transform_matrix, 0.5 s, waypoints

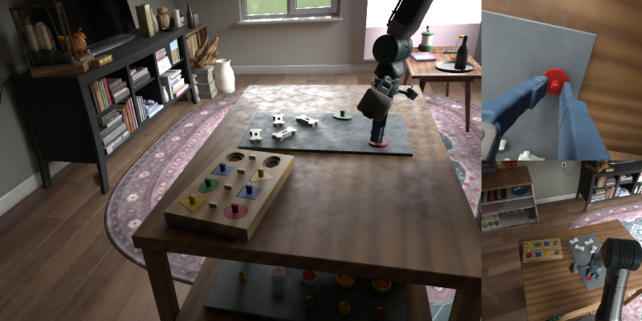R 431 -134 36, 8 6 -100, 8 99 7, 25. Base. Camera 483 920 529, 29 -83 -47, -96 -28 -8
matrix: -0.994 0.084 0.075 0.431 0.089 0.994 0.062 -0.134 -0.069 0.069 -0.995 0.036; gripper: 0.025
base: 0.000 0.000 0.000

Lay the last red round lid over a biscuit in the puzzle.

matrix: -0.993 0.080 0.082 0.431 0.085 0.994 0.066 -0.133 -0.076 0.072 -0.994 0.033
